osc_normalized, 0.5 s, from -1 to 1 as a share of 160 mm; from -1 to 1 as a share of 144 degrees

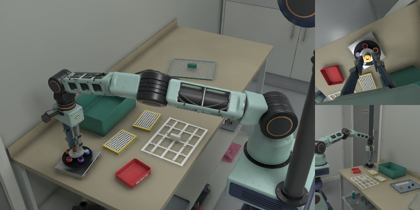R 693 180 99, 1 0 -100, 99 -13 1, 32. Base. Camera -130 913 1035, 43 -69 -59, -86 -51 -3

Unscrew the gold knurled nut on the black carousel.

[0.004, 0.002, -0.002, 0.001, 0.001, -0.097, 0.71, 0.000, 0.000, 0.000]
